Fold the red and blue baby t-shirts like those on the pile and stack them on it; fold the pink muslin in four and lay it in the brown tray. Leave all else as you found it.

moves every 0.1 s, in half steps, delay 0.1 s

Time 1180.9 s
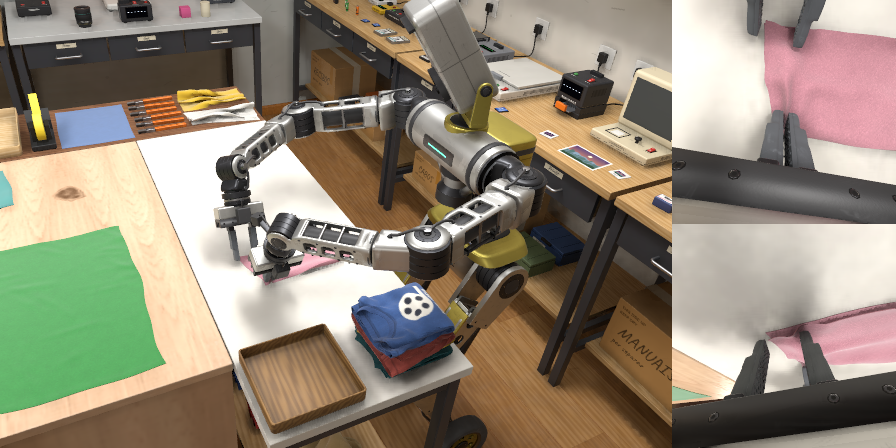C536 R456729524519586452589506545035e482679613 L471730508480590538589501545004e550672465

R510508506
R509508504
hold
hold
hold
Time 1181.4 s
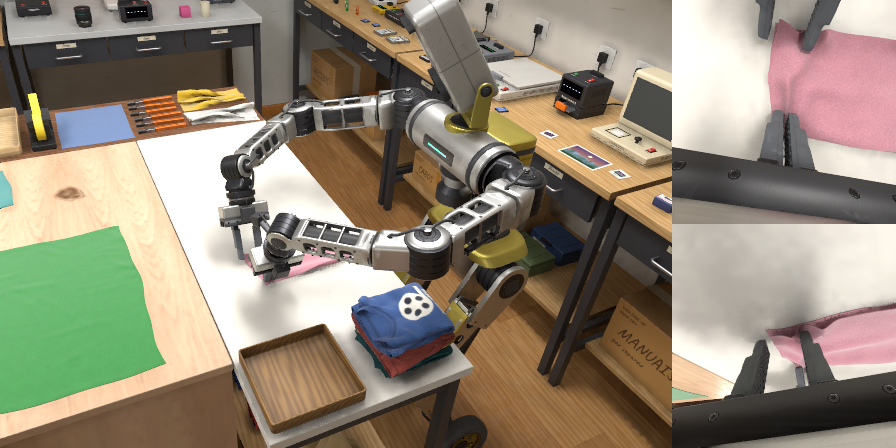C536 R459729525518586452589506545035e482679615 L471730508480590538589501545004e550672465

R502500501501500498500
R503498502502500497500
R505498503503502495500
R507498504504502493500
R508500505502500494497
R507502504502500494496
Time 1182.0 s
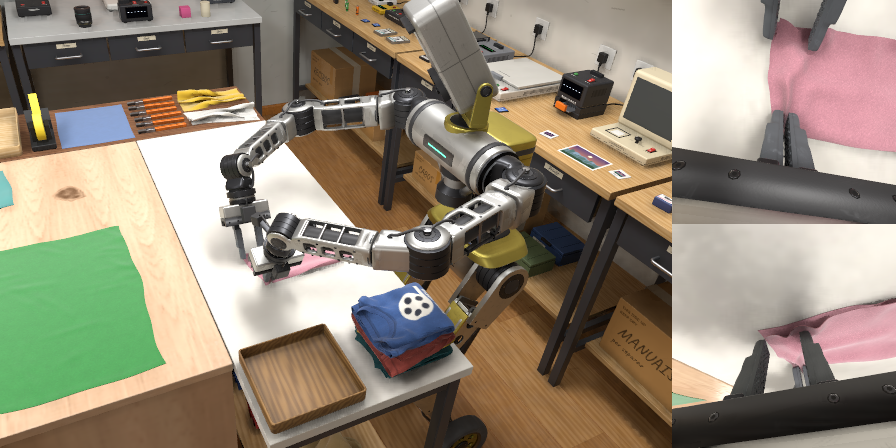C536 R460729526521586453590502544035e482679615 L471730508480590538590501545004e550672465

R504506505
R501508503
hold
R499504502
hold
